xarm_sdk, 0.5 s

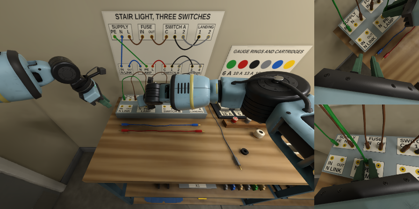R 644 59 76, 63 24 -74, 34 -94 -1, 12. L 577 237 132, 28 -27 -92, -84 -54 -10, 23. Base. Head 0 42. Camera 192 0 469, 74 0 -67, 0 -100 0
right.set_servo_cartesian([644.3, 59.4, 75.8, -179.5, -42.1, 19.8])
right.set_gripper_position(96)
left.set_servo_cartesian([577.1, 236.5, 132.4, -173.7, -22.3, -59.9])
left.set_gripper_position(181)
base.move(0.0, 0.0, 0.0)
head.move(0.1, 41.9)

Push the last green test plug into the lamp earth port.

right.set_servo_cartesian([644.8, 59.6, 52.8, -179.5, -42.0, 19.7])
right.set_gripper_position(4)
left.set_servo_cartesian([577.6, 236.4, 132.3, -173.7, -22.3, -59.9])
base.move(0.0, 0.2, 0.0)
head.move(0.0, 41.9)
